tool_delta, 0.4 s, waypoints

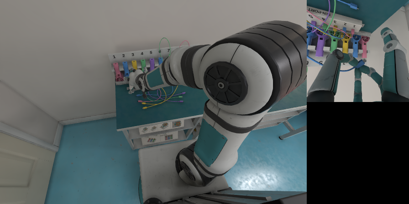R -120 555 554, -39 59 71, -75 -65 12, 10, tips 0 -13 132, 89 -29 145, 6 12 132, -8 11 132, -89 -29 145. Base. Head -10 56. Camera 756, 0 83 56, 100 0 0

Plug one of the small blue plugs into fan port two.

R478545553484468443490t500511491i501500500m495492493r506491493l500500500 B500500500
